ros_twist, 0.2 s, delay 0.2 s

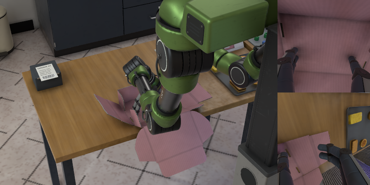R 605 -191 878, -7 -40 -91, -16 -90 41, 75, tips 0 -98 132, 12 -6 137, -12 -6 136. L 556 30 816, 1 0 -100, -6 -100 0, 126, tips 0 75 145, 12 -75 147, -12 -75 147. Base. Camera -667 764 2009, 69 -38 -62, -49 -87 -1

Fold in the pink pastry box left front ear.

right_twist: {linear: {x: 0.040, y: 0.036, z: -0.026}, angular: {x: 0.00, y: 0.00, z: 0.00}}
right_gripper: {position: 0.078}
right_thumb: {thumb_x: 0.000, thumb_y: -0.006, thumb_z: -0.002}
right_index: {index_x: 0.000, index_y: 0.000, index_z: 0.000}
right_middle: {middle_x: 0.000, middle_y: 0.000, middle_z: 0.000}
left_twist: {linear: {x: 0.000, y: 0.002, z: 0.000}, angular: {x: 0.00, y: 0.00, z: 0.00}}
left_gripper: {position: 0.118}
left_thumb: {thumb_x: 0.000, thumb_y: 0.000, thumb_z: 0.000}
left_index: {index_x: 0.000, index_y: 0.000, index_z: 0.000}
left_middle: {middle_x: 0.000, middle_y: 0.000, middle_z: 0.000}
cmd_vel: {linear: {x: 0.000, y: 0.000}, angular: {z: 0.00}}
